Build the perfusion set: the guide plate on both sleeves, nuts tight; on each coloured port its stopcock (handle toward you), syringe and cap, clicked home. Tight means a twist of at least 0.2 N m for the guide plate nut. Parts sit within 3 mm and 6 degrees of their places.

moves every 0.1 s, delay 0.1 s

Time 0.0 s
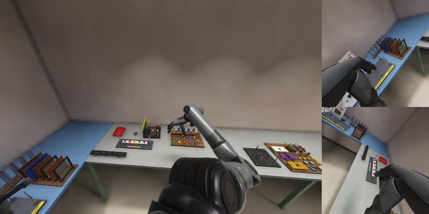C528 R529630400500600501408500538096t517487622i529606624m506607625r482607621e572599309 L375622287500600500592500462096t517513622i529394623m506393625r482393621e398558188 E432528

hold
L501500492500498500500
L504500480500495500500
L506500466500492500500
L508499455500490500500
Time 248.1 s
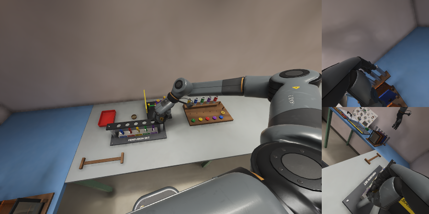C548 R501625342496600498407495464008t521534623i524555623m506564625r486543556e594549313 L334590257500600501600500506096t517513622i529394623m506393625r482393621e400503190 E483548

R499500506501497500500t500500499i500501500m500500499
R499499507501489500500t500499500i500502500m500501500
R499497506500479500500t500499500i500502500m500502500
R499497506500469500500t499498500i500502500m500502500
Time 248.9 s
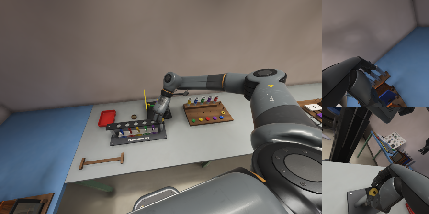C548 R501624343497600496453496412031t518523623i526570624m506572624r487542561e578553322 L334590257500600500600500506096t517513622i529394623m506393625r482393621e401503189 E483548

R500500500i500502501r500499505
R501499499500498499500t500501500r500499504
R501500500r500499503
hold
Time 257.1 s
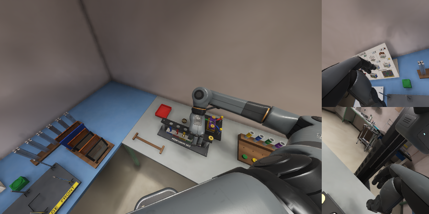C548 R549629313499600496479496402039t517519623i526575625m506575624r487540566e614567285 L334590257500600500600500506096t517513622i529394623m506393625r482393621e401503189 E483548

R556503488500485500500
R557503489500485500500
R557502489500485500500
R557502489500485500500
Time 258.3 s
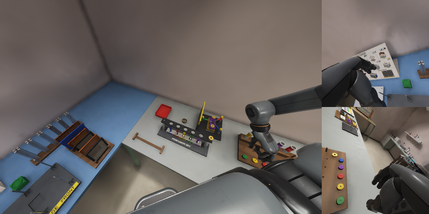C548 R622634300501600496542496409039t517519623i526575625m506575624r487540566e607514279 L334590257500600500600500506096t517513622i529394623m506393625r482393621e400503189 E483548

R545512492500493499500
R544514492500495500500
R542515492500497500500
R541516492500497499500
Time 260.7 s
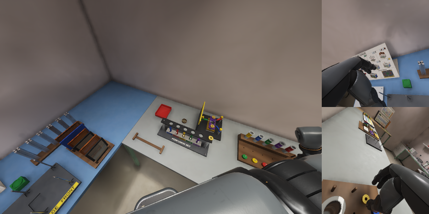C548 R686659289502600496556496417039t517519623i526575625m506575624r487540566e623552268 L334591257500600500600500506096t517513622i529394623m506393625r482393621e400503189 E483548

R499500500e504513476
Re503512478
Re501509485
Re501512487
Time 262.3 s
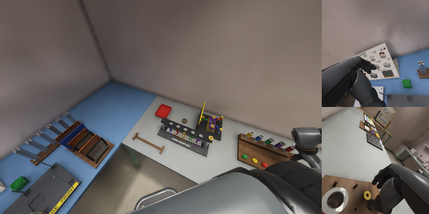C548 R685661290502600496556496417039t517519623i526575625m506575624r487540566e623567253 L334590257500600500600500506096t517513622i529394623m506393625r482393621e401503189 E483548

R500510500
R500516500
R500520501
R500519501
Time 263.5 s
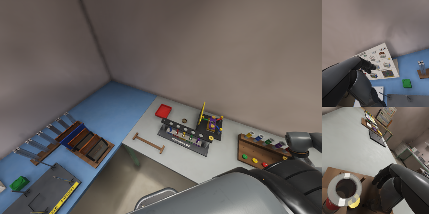C548 R685670290502600497556496417039t517519624i526575625m506575624r487540566e622573256 L334591257500600500600500506096t517513622i529394623m506393625r482393621e401503189 E483548

R501465501e508473487
R500454502500499500500e508466487
R500445505500497499500e507458488
R500443509501494499500e505454489
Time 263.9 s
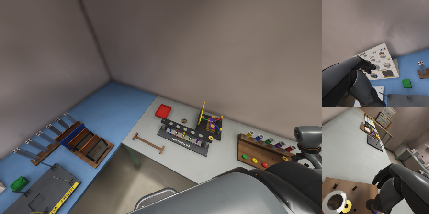C548 R685651291503600498559496419039t517519624i526575625m506575624r487540566e625559250 L334591257500600500600500506096t517513622i529394623m506393625r482393621e401503189 E483548

R500453518502489498500e502467489 Le500500501
R500469525503485497500e501488487
R502496525503485497500e500510492 Le500500500
R503520521503487497500e499518500
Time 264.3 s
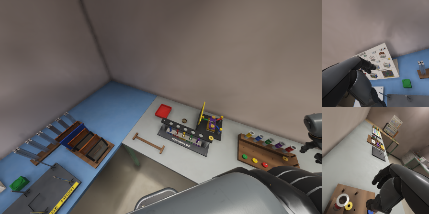C548 R686638300508600502573496432039t517519624i526575625m506575624r487540566e625552246 L334591257500600500600500506096t517513622i529394623m506393625r482393621e401503189 E483548

R502527513502492498500e499518505
R500522506501496499500
R499512501
R500503500
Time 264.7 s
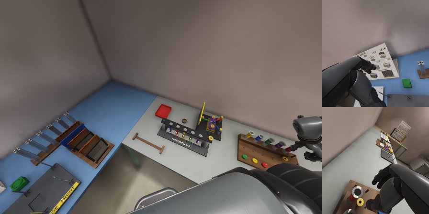C548 R686647304509599505578496438039t517519624i526575625m506575624r487540566e625558247 L334591257500600500600500506096t517513622i529394623m506393625r482393621e400503189 E483548

hold
hold
R500501500
hold
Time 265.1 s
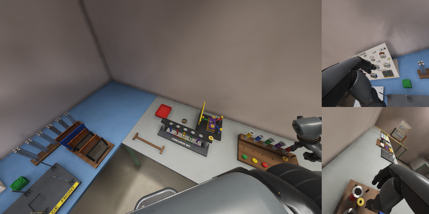C548 R686647304509599505578496438039t517519624i526575625m506575624r487540566e625558248 L334591257500600500600500506096t517513622i529394623m506393625r482393621e401503189 E483548

R500506500
R500517499
R500529499
R500537500
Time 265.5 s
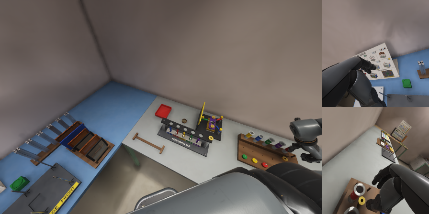C548 R686654304509599505578496437039t517519624i526575625m506575624r487540566e624563249 L334591257500600500600500506096t517513622i529394623m506393625r482393621e401503189 E483548

R500539501
R500533501
R499526500
R499520500
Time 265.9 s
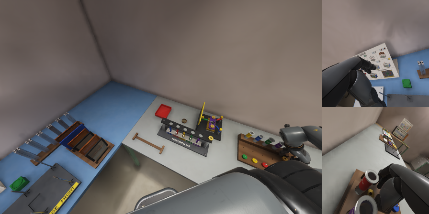C548 R686669304509600505578496437039t517519624i526575625m506575624r487540566e621573254 L334591257500600500600500506096t517513622i529394623m506393625r482393621e400503189 E483548

R500514500
hold
R500507499500500500500
Rt499500500
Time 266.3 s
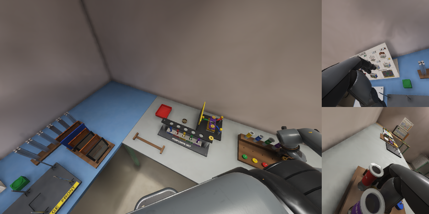C548 R687671305509599506578497437038t517520624i526575625m506574624r487540566e622575255 L335591257500600500600500506096t517513622i529394623m506393625r482393621e401503190 E483548

R501506499
R501505498t500499500
R501503498
R501502498
Rt500499500
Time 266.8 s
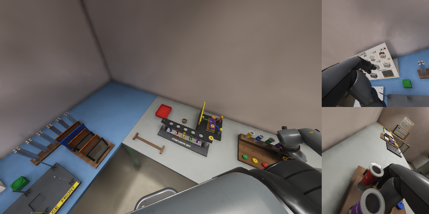C548 R686671304509599506578497437038t517520624i526575625m506574624r487540566e621575255 L335591257500600500600500506096t517513622i529394623m506393625r482393621e401503189 E483548

hold
hold
R500502499t500504500i499494500m500496500
hold
Rt500504500i499494500m500496500
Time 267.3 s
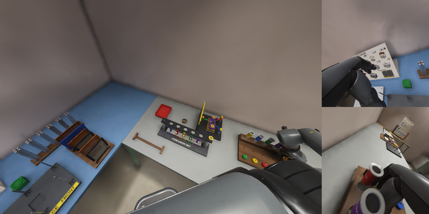C548 R686671304509599506578497437035t517520623i526572625m506572624r487540566e621575255 L334591257500600500600500506096t517513622i529394623m506393625r482393621e401503189 E483548

Rt500504500i499494500m500496500
Rt500505500i499494500m500496500
Ri499494500m500496500
Rt500506500i499493500m500496501
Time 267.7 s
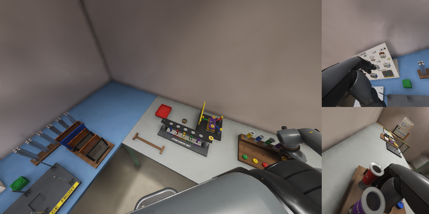C548 R686671304509599506578497437027t517522624i525564625m506567624r487540566e621575255 L334591257500600500600500506096t517513622i529394623m506393625r482393621e401503189 E483548

Rt500506500i499493500m500496501
Rt500502500i500498499m500495500
Rm500494499
Rm500494499
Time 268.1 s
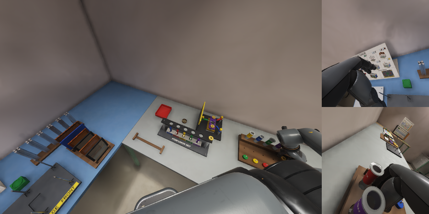C548 R686671304509599506578497437021t517523624i525561625m506561625r487540566e621575255 L334591257500600500600500506096t517513622i529394623m506393625r482393621e401503189 E483548

Rm500495500
Rt500509498i500497499m500499499
Rt501520495i499492498m500495497r500501498
Rt502529491i499488496m500490494r500500497
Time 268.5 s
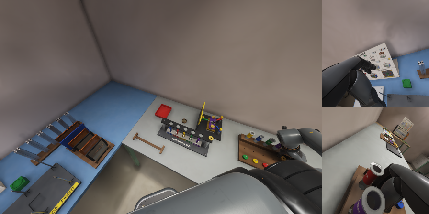C548 R686671304509599506578497437018t517525624i525560625m506559625r487540566e621575255 L334591257500600500600500506096t517513622i529394623m506393625r482393621e401503189 E483548

Rt503528491i499487495m500488494r500500497
R501495498i499486495r500500497
R500484498r500500497e504490492
R496469501500502500500r500500497
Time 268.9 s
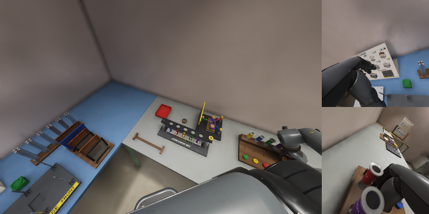C548 R686668304509599505578496437016t516526623i525560625m506559624r487540562e622573253 L334591257500600500600500506096t517513622i529394623m506393625r482393621e400503189 E483548

R491458502500503500500r500500497
R482451506500506500500
R472448509499509500500r500501498e505466494
R462452512499512500500
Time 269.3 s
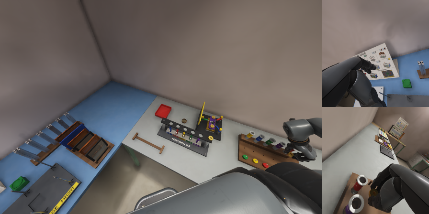C548 R679648306510599505572496431016t516526623i525560625m506559624r487541559e625559249 L334591257500600500600500506096t517513622i529394623m506393625r482393621e401503189 E483548

R454459514500515500500
R448469516500518500500r500501498
R443480517499520500500
R439489518499521501500e498500525
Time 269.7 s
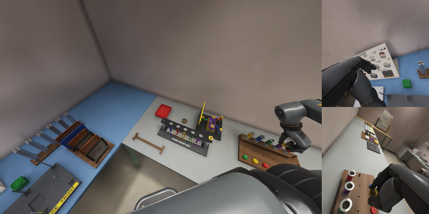C548 R660635311511599503556496417016t516526623i525560625m506559624r487542557e625553251 L334591257500600500600500506096t517513622i529394623m506393625r482393621e401503189 E483548

R438495519499521501500e496491534
R437498518499521500500e494487539
R438499518499521500500e492490538 Le500500500
R439499518500521500500e492501532
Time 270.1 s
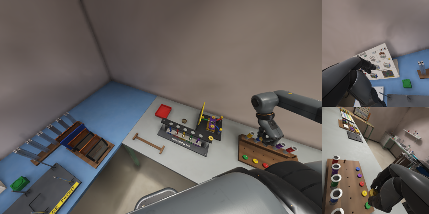C548 R630634319511599498525496403016t516526623i525560625m506559624r486542556e622550268 L334591257500600500600500506096t517513622i529394623m506393625r482393621e400503189 E483548

R438499518500522500500e493510527
R438499518500521501500e492516524
R439500518500521501500e491519524
R438500518500521500500e489519525
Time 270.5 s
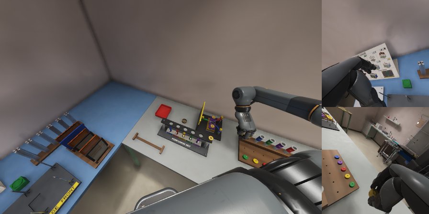C548 R604633327510599495494496400016t516526623i525560625m506559624r486542556e619555279 L334590257500600500600500506096t517513622i529394623m506393625r482393621e401503189 E483548

R437500519500521500500e488522522
R436500519501521501500e487526520
R437500518501521501500e486520521
R438500518500521500500
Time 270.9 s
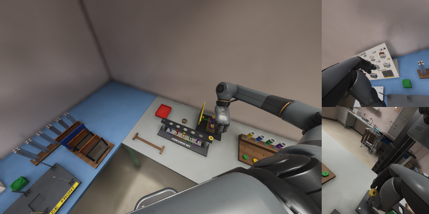C548 R577633334508599493464496407016t516526623i525560625m506559624r486542556e614564288 L334591257500600500600500506096t517513622i529394623m506393625r482393621e401503189 E483548

R438500519500521500500t505527491r500501500
R437500519500521500500
R437500518501521500500
R437500517501521500500
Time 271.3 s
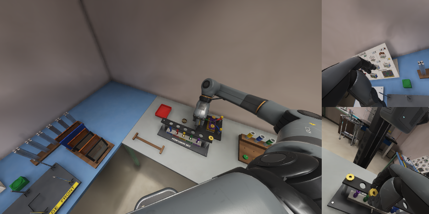C548 R554633341506599490440496420016t517527623i525560625m506559624r486543556e607572295 L334590257500600500600500506096t517513622i529394623m506393625r482393621e401503189 E483548

R437500518501521500500
R438500518501521500500
R438500518501521501500
R442500517501520501500
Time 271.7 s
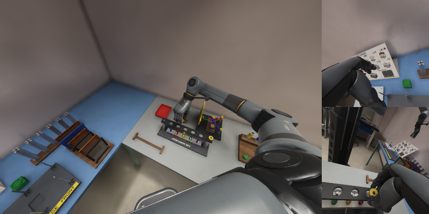C548 R524633349503599489417496445016t517527623i525560625m506559624r486543556e594581304 L334590257500600500600500506096t517513622i529394623m506393625r482393621e401503189 E483548

R448499515501518500500
R458500511501514500500
R469501508501510501500
R481501506500507501500
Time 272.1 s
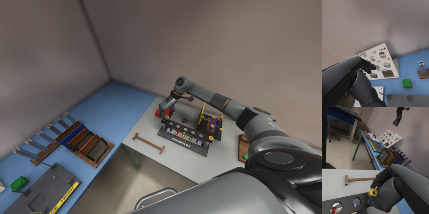C548 R506633354500599489407496464016t517527623i525560625m506559624r486543556e586584309 L334590257500600500600500506096t517513622i529394623m506393625r482393621e401503189 E483548

R492501503
hold
R500500500501500500500t503526491i499485494
R500499500
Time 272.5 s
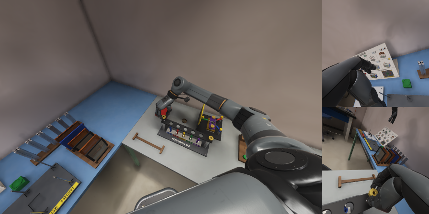C548 R504634355500599489406496466016t517527623i525560625m506559624r486543556e584585309 L334590257500600500600500506096t517513622i529394623m506393625r482393621e401503189 E483548

hold
R501503500
R502509502500500501500
R502512502
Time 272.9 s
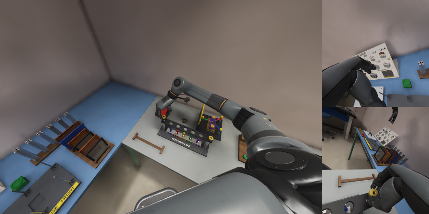C548 R504635356499599489406496467016t517526623i525560625m506559624r486543556e584585309 L334590257500600500600500506096t517513622i529394623m506393625r482393621e401503189 E483548

R502512502500500501500
R501511501
R500509500
R500506500
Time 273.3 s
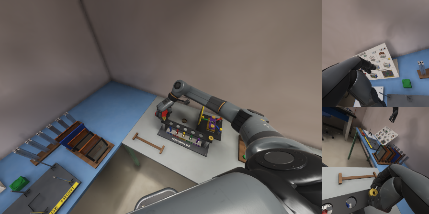C548 R504640356498599489406495466016t517526623i525560625m506559624r486543556e583586308 L334590257500600500600500506096t517513622i529394623m506393625r482393621e401503189 E483548

hold
hold
hold
R500501501500520500500
R500501501500540500500e531504475
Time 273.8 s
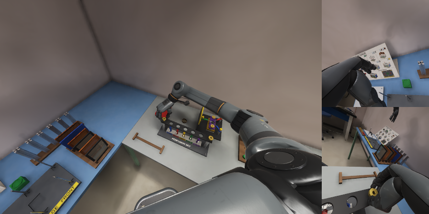C548 R504641356498599489405495469016t518526623i525560625m506558624r486543556e586587306 L334590257500600500600500506096t517513622i529394623m506393625r482393621e401503189 E483548

R501501501500545500500
R501501501500540500500t501526492m500490496
R500501501500524500500
hold
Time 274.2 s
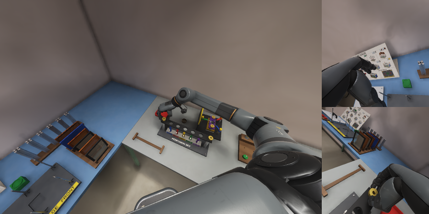C548 R504641357492599492404494528016t517526623i525560625m506558624r486543556e597586298 L334590257500600500600500506096t517513622i529394623m506393625r482393621e400503190 E483548

hold
hold
R500499501
R500498501500501500500
hold
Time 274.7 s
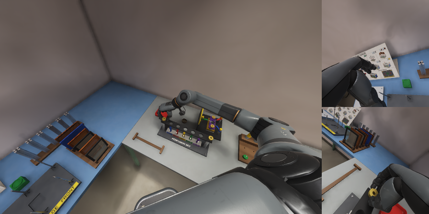C548 R504640357492599493405494531016t516526624i525560625m506558624r486543556e597586298 L334590257500600500600500506096t517513622i529394623m506393625r482393621e401503189 E483548

hold
R500498501500499500500t503521494i499489496m500492496
R500498501500497500500t501507499i500496499m500497499
R499497500501488501500t500499500i500501500m500501500
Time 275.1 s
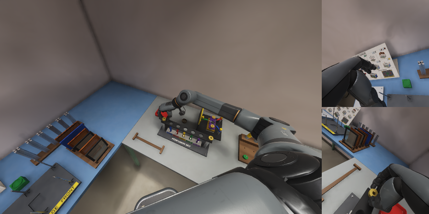C548 R505640357492599492405495531017t516526624i525560625m506558624r486543556e597586298 L334590257500600500600500506096t517513622i529394623m506393625r482393621e401503189 E483548

R500496499502478500500t500499500i500501500
R500498499503465500500t500499500i500501500m500502500
R501501498503455500500t500498500i500502500m500502500
R501502498503448501500t500495499i501506499m500507499r500499502
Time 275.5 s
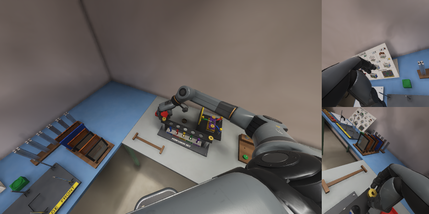C548 R504639356495600493400495500021t517524624i525563625m506560624r486543556e592587302 L334590257500600500600500506096t517513622i529394623m506393625r482393621e401503189 E483548

R502501499504445502500t500492499i501513499m500515499r500499505
R502501500503443503500t500496500i501511500m500515500r500499505
R502501501502443502500t500499500i501506500m500507500r500499505
R500500501501442501500i500501500m500501500r500499505
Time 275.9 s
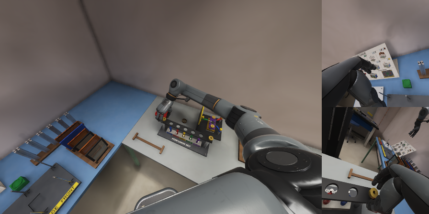C548 R505641356497600496439495421041t516517623i526575625m506576624r487542561e571583316 L334590257500600500600500506096t517513622i529394623m506393625r482393621e401503189 E483548

R499499501501442501500t500501500i500499500m500498500r500499504
R499499501500443500500r500499503e458477516
R500500501500443500500t500501500e464468516
R501500502501443500500e474464513
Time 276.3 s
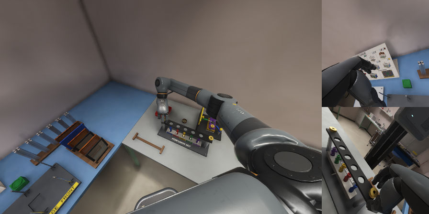C548 R505640356499600496510496401039t517518623i526574625m506575624r487540566e557577322 L334591257500600500600500506096t517513622i529394623m506393625r482393621e401503189 E483548

R502500502501443500500e481465510
R501500500500443500500
R501499500499443500500
R501499500499443500500
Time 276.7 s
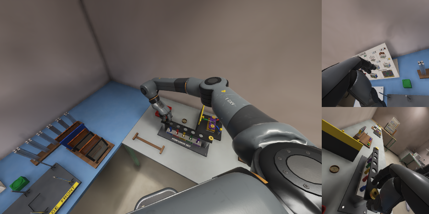C548 R505641356503600498587497452039t517519623i526574625m506574624r487540566e548560327 L334591257500600500600500506096t517513622i529394623m506393625r482393621e401503189 E483548

R501500500499444501500
R501500500499444501500
R501499500499444501500
R500499499499443501500
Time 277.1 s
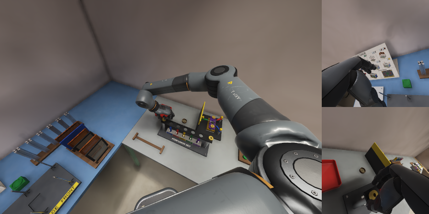C548 R505640357503600501594496534039t517519623i526574625m506574624r487540566e555550328 L334591257500600500600500506096t517513622i529394623m506393625r482393621e401503189 E483548

R500500499500443501500
R501502499500444501500e531473493
R501503499499448500500
R501502499499467500500
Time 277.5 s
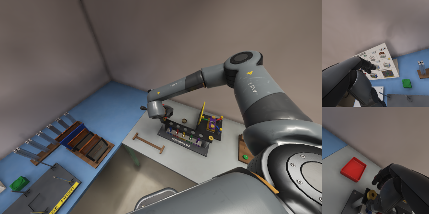C548 R505640357501600504536496593039t517519623i526574625m506574624r487540566e567539325 L334590257500600500600500506096t517513622i529394623m506393625r482393621e401503189 E483548

hold
hold
R499500500
Rt500502500i500498500m500498500
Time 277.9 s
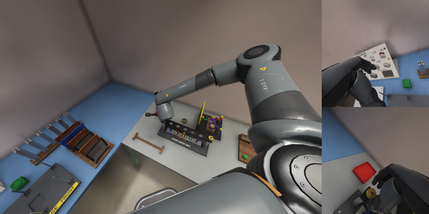C548 R505640357501600504517496598039t517519623i526574625m506574624r487540566e569538325 L334590257500600500600500506096t517513622i529394623m506393625r482393621e401503189 E483548

R498501498t500505500i500495500m500496500
R496502497
R496501498t500504500i500495500m500496500
R498500499t500504500i500495500m500496500
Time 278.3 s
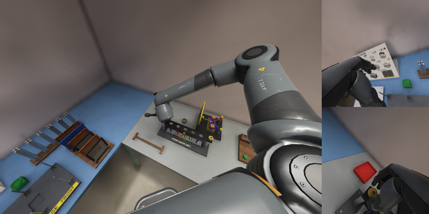C548 R504641356501600504518496598030t517523623i526570625m506571624r487540566e568538325 L334590257500600500600500506096t517513622i529394623m506393625r482393621e401503189 E483548

R500500500500502500500i500495500m500496500
R500500500500506500500t500504500i500495500m500496500
R500500500500517500500t500499500i500495500m500496501
R499500500501530500500i500495500m500496501
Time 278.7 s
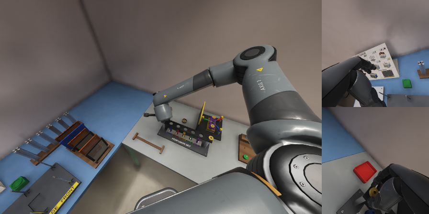C548 R504641356501600504522496598023t517526624i525564625m506566624r487540566e567539325 L334590257500600500600500506096t517513622i529394623m506393625r482393621e401503189 E483548

R499501500501543499500i500501500m500495500
R498501499500552499500i500501500m500494500
R498501499500556499500t501507499i500495499m500497499
R499500499501557499500t502519496i499488497m500491496r500500498
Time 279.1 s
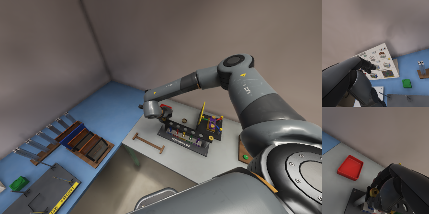C548 R504641356503600502580496560022t517525623i525564625m506563626r487540566e554550328 L334590257500600500600500506096t517513622i529394623m506393625r482393621e401503189 E483548

R499500498501557499500t503529490i499483494m500485492r500500497
R499500498500556499500t503530488i499482493m500483491r500500497
R499500499500556500500t503528489r500500497
R499499499501557500500m500484492r500500497
